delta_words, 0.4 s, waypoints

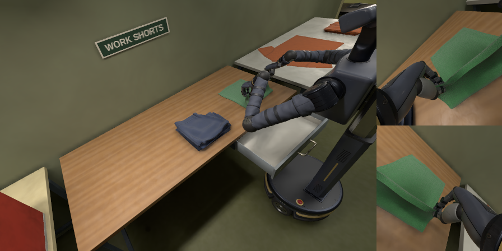R 497 763 1207, -3 100 3, -69 -5 72, 0, tips 16 35 125, 22 50 126, 8 51 126, -13 47 122, -28 49 109. L 316 780 1059, -2 100 3, 54 4 -84, 1, tips 16 -34 125, 20 -51 126, 4 -49 125, -13 -47 122, -27 -49 109. Base. Camera 1013, -11 69 71, 99 16 0

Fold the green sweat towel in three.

R left 19 down 33 away 21 tipnear 2 cw 1 tipright 2 open 1t505547472i496474486m497488493r500500500l500500500 L left 15 down 27 away 16 tipnear 2 ccw 1 tipright 2 close 1t503466484i499520491m501509495l500500500 B500500500
